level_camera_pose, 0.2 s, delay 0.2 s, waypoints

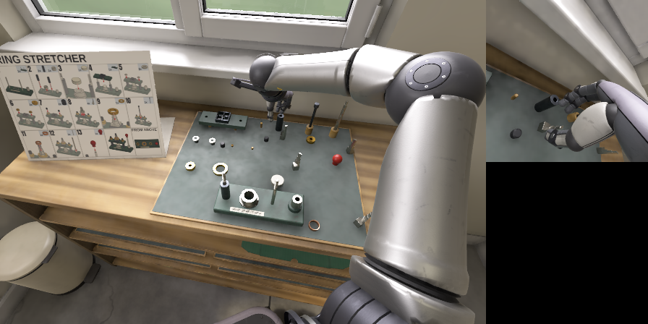R 97 434 529, 0 100 0, 61 0 80, 36, tips 13 15 104, 20 64 106, 5 64 105, -9 33 56. Base. Head -20 51. Camera 1348, 0 78 62, 100 0 0
R524609382500600500561500580036t500500500i500500500m500500500r500500500 B500500500 E500500

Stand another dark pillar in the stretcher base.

R530615393500600500564500577036r500500499 E504500
